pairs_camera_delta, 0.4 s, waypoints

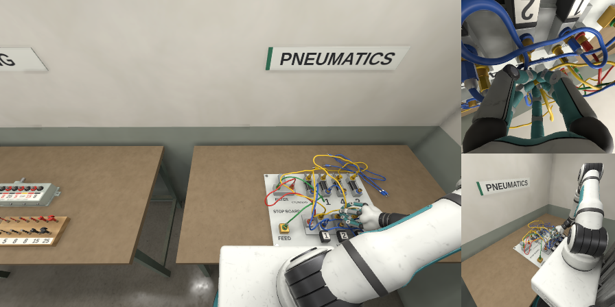R 503 263 853, -46 7 88, -45 -88 -17, 11, tips 0 -17 145, 9 -5 146, 8 7 145, -9 8 145, -12 -5 146. Base. Camera 934, 0 -64 -77

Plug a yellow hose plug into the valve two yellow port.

position x=-1 y=+8 z=+9 rotation rx=+0.0 ry=+0.0 rz=+0.1 grip=+29 thumb thumb_x=+0 thumb_y=+33 thumb_z=-28 index index_x=-44 index_y=+17 index_z=-54 middle middle_x=-28 middle_y=-36 middle_z=-51 ring ring_x=+29 ring_y=-36 ring_z=-51 little little_x=+45 little_y=+16 little_z=-52 | base forward=+0 left=+0 turn_left=+0.0
